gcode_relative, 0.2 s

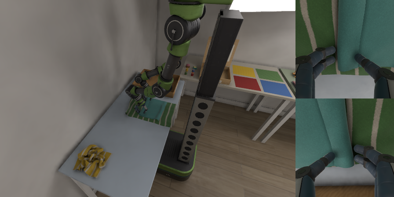R 367 -93 824, -5 0 -100, 100 0 -5, 38, tips 0 -28 145, 12 27 147, -12 27 146. L 357 93 824, -5 0 -100, -100 0 5, 39, tips 0 29 146, 12 -27 147, -12 -27 147. Base. Camera -18 900 1760, 27 -70 -66, -93 -36 0

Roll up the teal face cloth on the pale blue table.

T1 G91 G1 X0.1 Y0.8 Z-0.2 A0.2 B-0.6 C0.0 S29.0
T1 M100 (thumb) 0.0 4.8 0.1
T1 M100 (index) 0.0 -4.6 0.1
T1 M100 (middle) 0.0 -4.7 -0.4
T2 G91 G1 X0.2 Y-0.5 Z-0.8 A0.1 B-0.4 C0.0 S29.4
T2 M100 (thumb) 0.0 -4.5 -0.2
T2 M100 (index) 0.0 4.3 0.1
T2 M100 (middle) 0.0 5.1 0.0
